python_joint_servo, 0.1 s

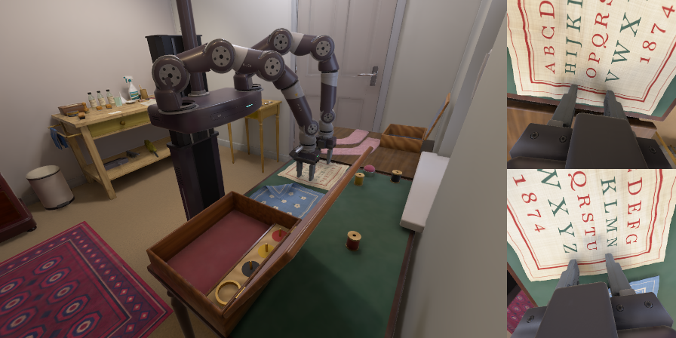R joints -49 75 16 61 1 28 -41, 364 165 765, -1 0 -100, 100 0 -1, 46. L joints 29 63 25 89 -3 3 -116, 365 361 760, 0 0 -100, -100 0 0, 46. Torso joints 790. Base. Camera 728 -639 1269, -56 69 -47, 80 60 -6
right.servo_j([-0.859, 1.317, 0.280, 1.067, 0.012, 0.485, -0.719])
right.gripper.move(0.046)
left.servo_j([0.509, 1.105, 0.440, 1.550, -0.054, 0.048, -2.026])
left.gripper.move(0.046)
torso.move(0.790)
base.move(0.000, 0.000, 0.000)

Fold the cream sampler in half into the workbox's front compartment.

right.servo_j([-0.858, 1.343, 0.277, 1.046, 0.012, 0.480, -0.719])
left.servo_j([0.510, 1.133, 0.439, 1.526, -0.057, 0.042, -2.024])
